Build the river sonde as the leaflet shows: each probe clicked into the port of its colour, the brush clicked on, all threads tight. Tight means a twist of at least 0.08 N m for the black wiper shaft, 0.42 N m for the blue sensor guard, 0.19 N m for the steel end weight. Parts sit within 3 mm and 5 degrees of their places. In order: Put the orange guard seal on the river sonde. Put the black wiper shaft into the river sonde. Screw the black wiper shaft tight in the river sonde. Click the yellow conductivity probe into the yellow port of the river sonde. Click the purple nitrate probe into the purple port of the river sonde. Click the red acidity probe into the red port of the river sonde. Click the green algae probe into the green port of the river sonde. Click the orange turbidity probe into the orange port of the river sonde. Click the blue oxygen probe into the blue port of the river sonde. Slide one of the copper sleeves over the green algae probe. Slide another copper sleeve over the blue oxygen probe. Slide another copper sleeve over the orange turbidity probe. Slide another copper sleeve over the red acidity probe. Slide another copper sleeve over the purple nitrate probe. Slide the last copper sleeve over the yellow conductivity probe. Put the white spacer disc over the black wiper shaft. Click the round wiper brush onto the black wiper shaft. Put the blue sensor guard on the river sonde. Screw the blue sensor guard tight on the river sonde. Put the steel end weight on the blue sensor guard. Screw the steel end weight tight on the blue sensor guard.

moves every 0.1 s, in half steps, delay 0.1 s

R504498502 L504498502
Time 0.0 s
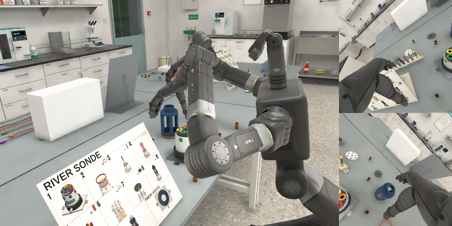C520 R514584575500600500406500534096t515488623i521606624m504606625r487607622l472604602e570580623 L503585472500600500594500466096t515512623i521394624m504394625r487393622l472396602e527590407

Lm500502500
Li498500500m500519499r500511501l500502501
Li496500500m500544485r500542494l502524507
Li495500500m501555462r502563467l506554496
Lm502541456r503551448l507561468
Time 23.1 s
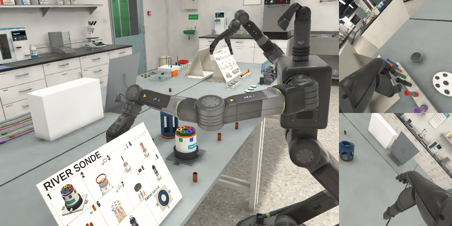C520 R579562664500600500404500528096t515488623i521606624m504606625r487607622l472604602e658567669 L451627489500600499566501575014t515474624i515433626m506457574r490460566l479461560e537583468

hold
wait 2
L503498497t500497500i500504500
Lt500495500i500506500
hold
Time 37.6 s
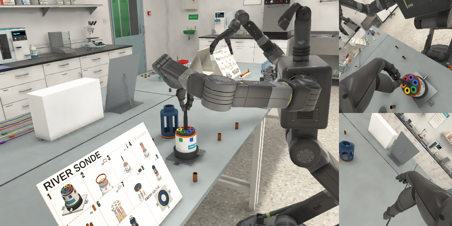C520 R579562664500600500404500528096t515488623i521606624m504606625r487607622l472604602e658567669 L518600533499600501424500435005t517462624i524443625m506442625r490458556l478459551e540562454

L502498501498568499500
L502498501498530499500t497486495r500499499
hold
hold
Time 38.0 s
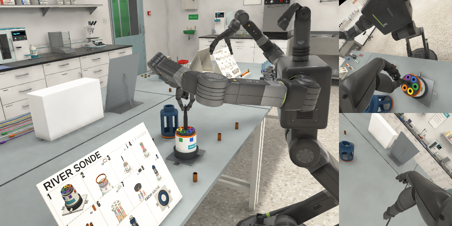C520 R579562665500600500404500528096t515488623i521606624m504606625r487607622l472604602e658567669 L518600533500600501405500469005t517462624i524443625m506442625r490457556l478459551e537563467

Lt497489496i499505498m500506497
L503498499498492499500t499496498i499502499m500502499
L503498499500458500500t500501500i500499500m500499500e507494464
L501498498500420500500t500501500
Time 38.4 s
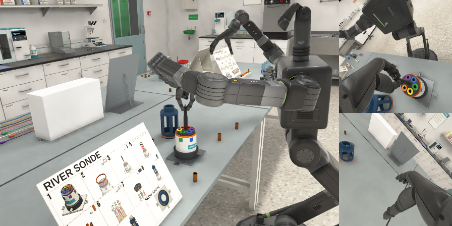C520 R579562665500600500404500528096t515488623i521606624m504606625r487607622l472604602e658567669 L518600533500600500406500465007t517464624i524443625m506442625r490457556l478459551e537563467

L502498496500398500500t500501500i500498500m500498500
L502498496502394501500t500502500i500498500m500497500e535492402
L503498497502394501500t500505500i500495500m500495500r500501501l500500501
L503496497502396501500t499506500i500494500r500502504l500500503e544474423
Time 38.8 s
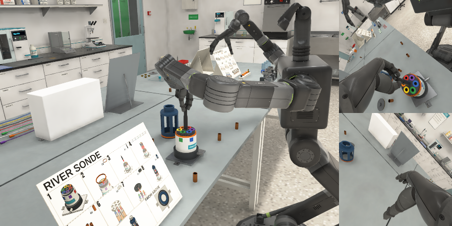C520 R579562664500600500404500528096t515488623i521606624m504606625r487607622l472604602e658567669 L518600533499600499451499413012t517466625i524440625m506439625r490457556l478459551e542562451

L503498497503396499500t499504500i499496500r500503505l500501503
L503498497502400501500i499499500r500501506l501502505e539454454
L503498497502406501500t499500500l501501503
L503496499502412501500r500501503l500500503
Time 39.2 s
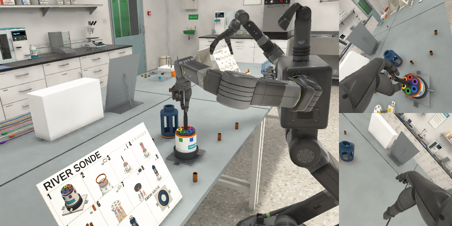C520 R579562664500600500404500528096t515488623i521606624m504606625r487607622l472604602e658567669 L519600533500600499521499402020t516471625i524435625m506436625r490460562l478460556e550555438

L501498498500416500500r500500502l500500502e515450506
L500498500500414500500r500500502
L500498500500410500500r500500502l500500501
L500500500500404500500r500500502l501500501
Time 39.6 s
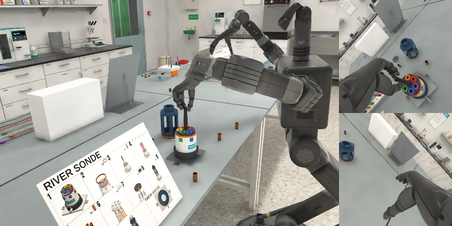C520 R579562664500600500404500528096t515488623i521606624m504606625r487607622l472604602e658567669 L519600533500600500573500432020t515471625i523436625m506436625r490460565l478460558e553545438

L500498500500398500500e485448576
L500498500500394500500
L500498500500394500500l500501501e485454602
L500500500498394499500
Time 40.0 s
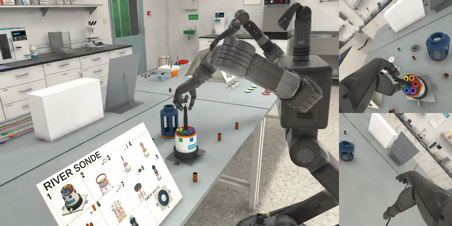C520 R579562664500600500404500528096t515488623i521606624m504606625r487607622l472604602e658567669 L519600533500600501600500497020t515471625i523436625m506436625r490460566l479460559e551535452

L500498500498394499500
L501500498498396499500e497478605
L501500498498394499500
L501498498498394499500e496500585
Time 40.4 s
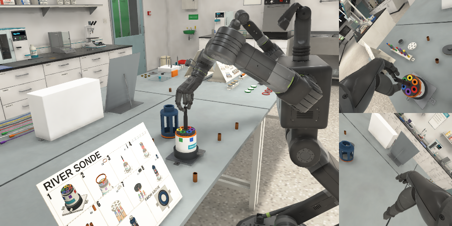C520 R579562664500600500404500528096t515488623i521606624m504606625r487607622l472604602e658567669 L518600533499600500575500566020t515471625i523436625m506436625r490460566l479461560e549530473

L501500498501402498500
L501500498500438500500
L501500498500476500500
hold
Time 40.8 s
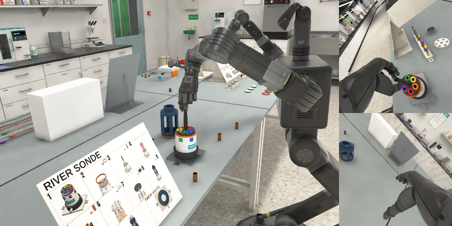C520 R579562665500600500404500528096t515488623i521606624m504606625r487607622l472604602e658567669 L518600534500600500528500596020t515471625i523436625m506436625r490460566l479461560e547531486

hold
hold
hold
Lt500494500i500504500m500505500
hold
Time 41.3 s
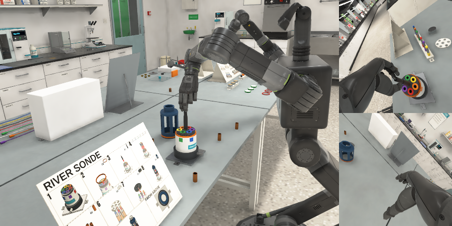C520 R579562665500600500404500528096t515488623i521606624m504606625r487607622l472604602e658567669 L518600534500600500528500596020t515471625i523436625m506436625r490460566l479461560e547531486

Lt500494500i500504500m500505500
L502498496500508500500t500494500i500504500m500505500
L502498496500542500500t500495500i500504500m500501500
L502498496500580500500t500500499i500504500e509484454
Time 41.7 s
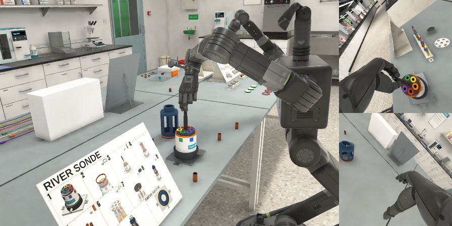C520 R579562665500600500404500528096t515488623i521606624m504606625r487607622l472604602e658567669 L518600534500600500533500594009t515465625i524441625m506441626r490460566l479461560e547531486

L502498496500600500500t500498499i500501500m500502499
L502498494500604500500t499491497i500502499m500505498r500500499l500500499
L502498496500604500500t500484495i499504498m500507497r500500497l501500497e510504411
L502498496500604500500t500481493i499507497m499508496
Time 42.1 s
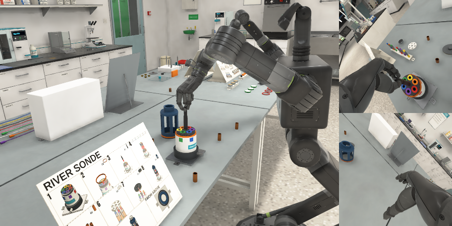C520 R579562664500600500404500528096t515488623i521606624m504606625r487607622l472604602e658567669 L519600533500600500586500551007t516464625i524442625m506442625r490460566l478461559e549529473

L500498496500604500500m499508497r500500497l501499497e513524397
L500498496503604499500t499483494r500500497l501499497
L498498495503604499500i498506498r500500497e516544400
L498498495503602499500r500500497l500500498
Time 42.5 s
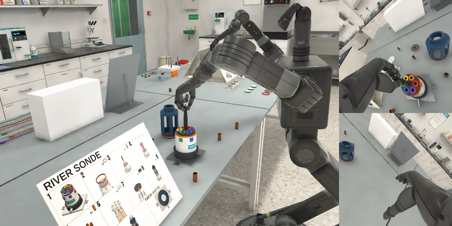C520 R579562664500600500404500528096t515488623i521606624m504606625r487607622l472604602e658567669 L519600533500600499598500479004t517462624i524443625m505442625r490460562l479460555e551534453

L497498497502598501500r500500497l500500498
L497500497502592501500
L496498498503586499500t498484494r500499498l500499498
L496498498501584498500e487558484
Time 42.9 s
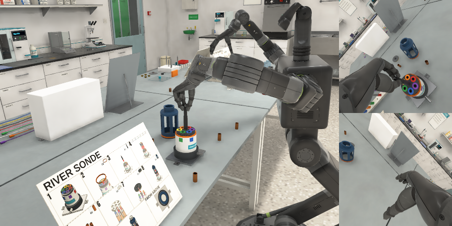C520 R579562664500600500404500528096t515488623i521606624m504606625r487607622l472604602e658567669 L519600533499600499562500422005t517462624i523443625m505442625r490460559l479460553e553544438

L496498498501584498500
L496500498501588498500t497484494r500499499l500499499
L496500498501592498500
L496498500501598498500
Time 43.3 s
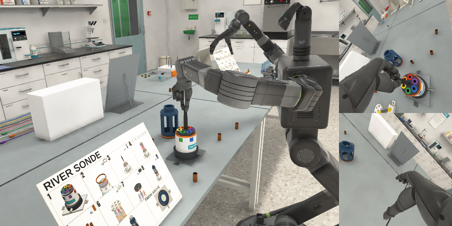C520 R579562664500600500404500528096t515488623i521606624m504606625r487607622l472604602e658567669 L519600532499600499505499400005t517462624i523443625m505442625r490459557l478459551e550555437

L497498501502602496500r499499499
L497498501502604496500
L497498501499606497500e459514596
Re500502500 L499500502499606497500t496485494r500498499
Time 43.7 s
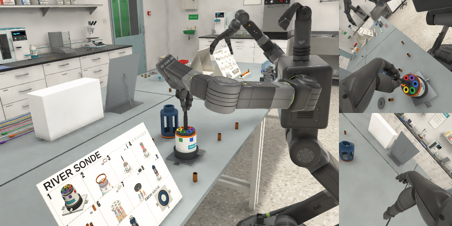C520 R579562664500600500404500528096t515488623i521606624m504606625r487607622l472604602e658567669 L518600532499600500438500422004t517462624i523443625m505442626r490458556l478458551e542562449

L499498502499600497500
L501498503499568497500
L502498501498530499500
hold
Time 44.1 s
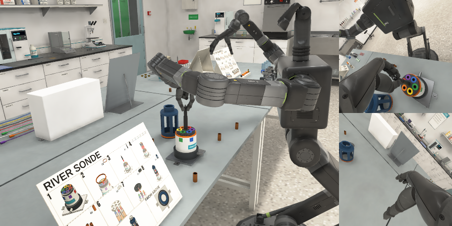C520 R579562665500600500404500528096t515488623i521606624m504606625r487607622l472604602e658567669 L518600533500600500405500468005t517462624i524443625m505442625r490457556l478458551e537563467

hold
Lt496488496i499505498m500507497
L502498501501492498500t498495499i500502500m500503499
L502498501501458498500t500501500i500499500m500499500e507498464
L503498499500420500500
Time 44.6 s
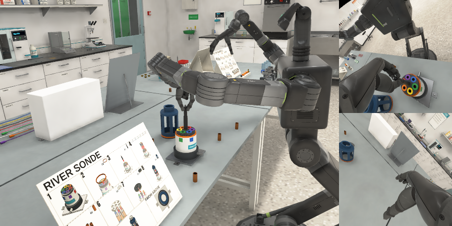C520 R579562664500600500404500528096t515488623i521606624m504606625r487607622l472604602e658567669 L518600533500600500405500468005t517463625i524443625m505442626r490457556l478458551e537563467

L503498499500398500500t500501500i499498500m500498500e526496407
L503498497501394498500t500502500i500498500m500497500
L502498496503396499500t500505500i500495500m500495500r500501501l500500501e540482411
L503500497502394501500t499506499i500494500r500502504l500501504
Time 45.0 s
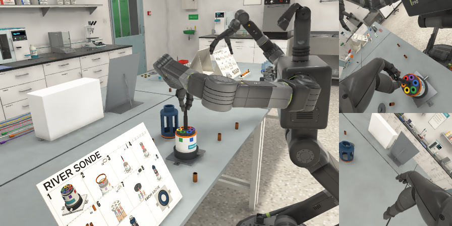C520 R579562664500600500404500528096t515488623i521606624m504606625r487607622l472604602e658567669 L518600533499600499443499418011t516466625i524440625m505440626r490457556l478458551e542562451

L503496497502398501500i500496500m501497500r500501503l500501503
L503498497503400499500t499502500i500499500r500502506l501502505e537462455
L503498499503406499500i500501500r500500504l500501503
L503498499500412500500r500500504l500500503e524446490
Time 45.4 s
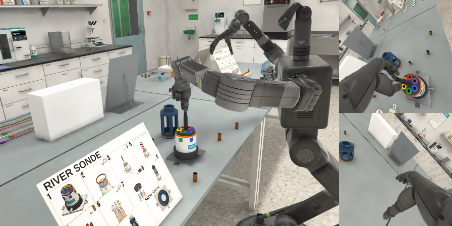C520 R579562664500600500404500528096t515488623i521606624m504606625r487607622l472604602e658567669 L518600533500600499513499401021t515471624i524435625m506436626r490459560l478460555e550556438

L503498499500414500500r500500502l500500502
L500498500500414500500r500500502
L500498500500412500500l501500501
L500498500500404500500r500500502l501500501e491448557
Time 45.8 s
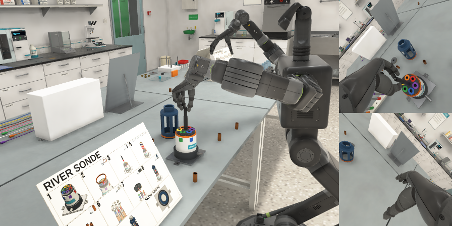C520 R579562664500600500404500528096t515488623i521606624m504606625r487607622l472604602e658567669 L519600533500600500568499426020t515471625i524436625m506435626r490459564l478460558e553546438

L500498500500398500500r500501501
L500498500499396502500r500501501
L500498500499394502500e483456601
L500498500500392500500
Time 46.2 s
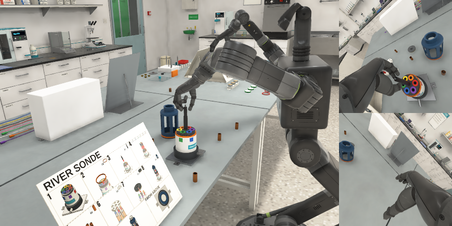C520 R579562664500600500404500528096t515488623i521606624m504606625r487607622l472604602e658567669 L519600533500600500599500487020t515471625i524436625m506435626r490460566l479460559e550536452

L500498500498392499500e492468612
L501500498499394497500e497476605
L501500498498394499500
L501500498498396499500e493506584
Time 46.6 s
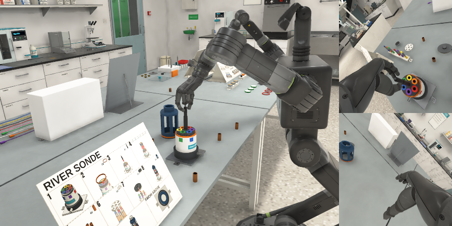C520 R579562665500600500404500528096t515488623i521606624m504606625r487607622l472604602e658567669 L519600533500600501581500559020t515471625i524436625m506435626r490460566l479460559e549529473

L501500498499402497500e504496578
L501498498501438498500
L501496498500474500500
hold
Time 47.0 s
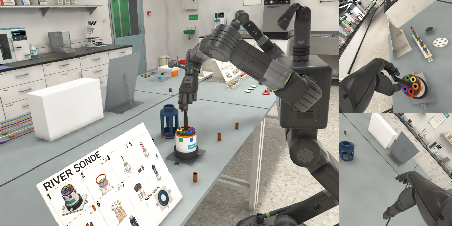C520 R579562665500600500404500528096t515488623i521606624m504606625r487607622l472604602e658567669 L518600534500600500530500596020t515471625i524436625m506435626r490460566l479460559e549529487

hold
hold
hold
Lt500494500i500505500m500506500
hold
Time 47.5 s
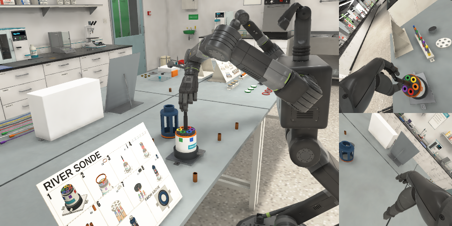C520 R579562664500600500404500528096t515488623i521606624m504606625r487607622l472604602e658567669 L518600533500600500528500596020t515471625i524436625m506435626r490460566l479460559e549529487

Lt500494500i500505500m500506500
L501500498500508500500t500494500i500505500m500506500
L501500498500542500500t500498500i500505500m500501500e509486480
L502498496502580501500t500500499i500506500
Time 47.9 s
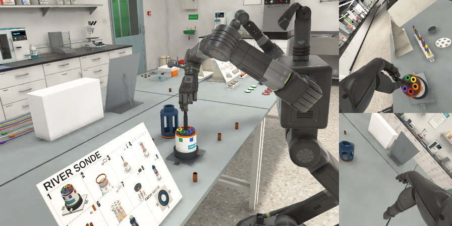C520 R579562665500600500404500528096t515488623i521606624m504606625r487607622l472604602e658567669 L518600533500600500530500596009t515465625i524441626m506441626r490460566l479460559e549529487

L502498496502600501500t500494498i499502499m500505498
L502498496500604500500t500487496i499504498m500508497r500500498l500500498e508494419
L502500496500606500500t500481494i498506497m499510496r500500497
L502498496500604500500l501500497e510512404
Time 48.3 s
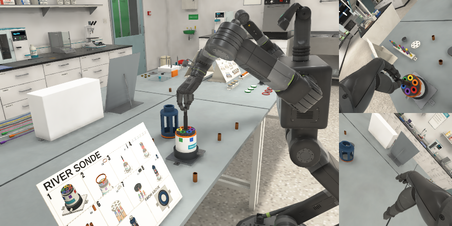C520 R579562664500600500404500528096t515488623i521606624m504606625r487607622l472604602e658567669 L519600533500600500581500559007t516465625i524443626m507443626r490460566l479460559e551527474

L502498496500604500500i498507497r500500497
L500498496502604501500r500500497l501499498e511536396
L500498496503604499500l500500498
L500498496503604499500t499484494r500500497l500500498
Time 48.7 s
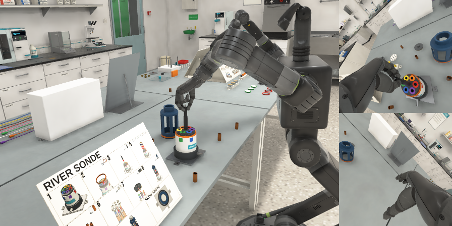C520 R579562664500600500404500528096t515488623i521606624m504606625r487607622l472604602e658567669 L519600533500600499599500488005t517463625i523443625m505443626r490460562l479460556e552531454

L499500497502594501500e511550433
L497498497502588501500t498484494i499508497r500499497l500499498
L497498497501584498500
L496498498501584498500e483568478
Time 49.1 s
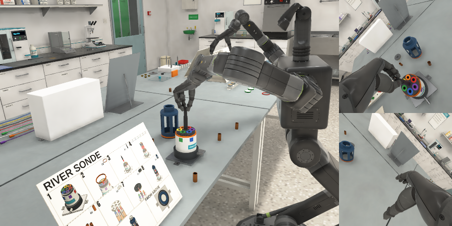C520 R579562664500600500404500528096t515488623i521606624m504606625r487607622l472604602e658567669 L519600533500600499569500428005t517463625i523443625m505443626r490460559l479460553e554541439

L496498498501584498500t497484494r499499498l500499498
L497500497501588498500
L496500498501594498500
L496498498501600498500r500498499
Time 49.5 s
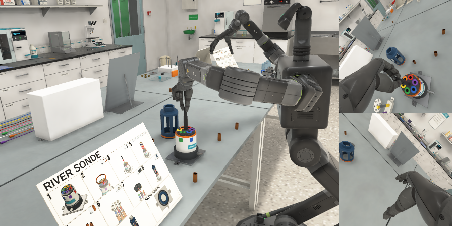C520 R579562664500600500404500528096t515488623i521606624m504606625r487607622l472604602e658567669 L519600533500600499516499401004t517463625i524444625m505443626r490459556l478458551e551553437

L498498499501602498500
L498500499501604498500e457522582
L498498499501606498500
L497498501499608497500e465508603
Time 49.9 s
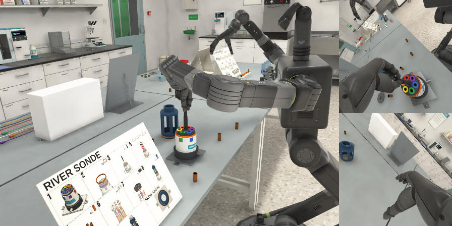C520 R579562664500600500404500528096t515488623i521606624m504606625r487607622l472604602e658567669 L518601533499600500447499415004t517463625i524444625m505443626r490457556l478458551e543560449

L499498502498604499500t496484494
L500498500498572499500
hold
hold
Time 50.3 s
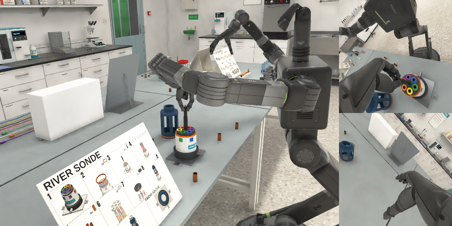C520 R579562665500600500404500528096t515488623i521606624m504606625r487607622l472604602e658567669 L518601533499600501406500466004t517463624i524444625m505443626r490457556l478458551e537562466

hold
Lt497491497i499504499m500506498
L502498501498494499500t500498500i500501500m500501500
L502498501500460500500t500501500i500499500m500499500e509494465
